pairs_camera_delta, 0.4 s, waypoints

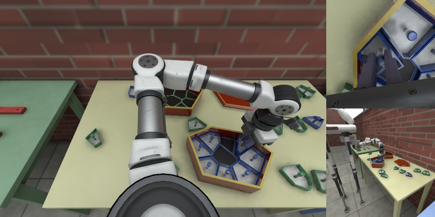R 311 124 554, 0 65 76, 10 76 -65, 14. Base. Head 0 50. Camera 583, 0 -65 -76

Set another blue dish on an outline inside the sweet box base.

position x=+3 y=+15 z=+14 rotation rx=+0.1 ry=+0.0 rz=+0.0 grip=-14 | base forward=+0 left=+0 turn_left=+0.0
